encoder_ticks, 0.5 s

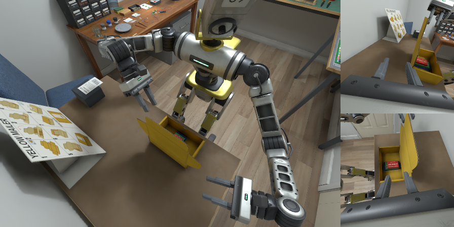R joints 88 42 -62 111 -75 78 -25, 407 -46 231, 10 61 -79, 98 5 17, 35. L joints 36 43 -3 79 112 -89 112, 510 275 158, 26 -92 -28, -96 -24 -11, 45. Torso joints 313. Base. Camera 645 219 691, -46 -33 -83, -59 81 1
3052,2531,1344,3313,1199,2934,1764,35,2459,2542,2017,2949,3318,1037,3317,45,313,0,0,2048

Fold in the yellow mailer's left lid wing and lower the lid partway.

2994,2488,1352,3112,1283,2940,1681,35,2623,2459,1883,2797,3325,896,3336,45,313,0,0,2048
